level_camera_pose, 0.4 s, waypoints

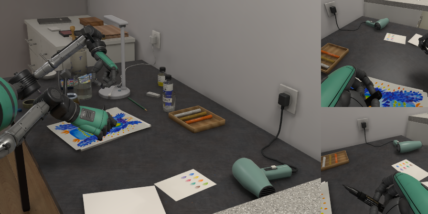R -171 551 1179, 11 75 65, 99 -1 -16, 1, tips 18 35 105, 19 57 108, 6 45 63, -10 42 56, -22 42 51. L -210 514 1441, -27 82 -51, -94 -12 31, 2, tips 18 -34 106, 18 -57 108, 6 -45 63, -10 -43 56, -22 -42 51. Camera 666, 0 38 93, 100 -1 0
R457638545511575565599499484001t500500500i500500500m500500500r500500500l500500500 L448628610473582449406488531002t500500500i500500500m500500500r500500500l500500500

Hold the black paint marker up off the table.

R452628548529542586591515462000t502514493i502485490 L458612587472553420404478519000t501486493i503515491l501501500
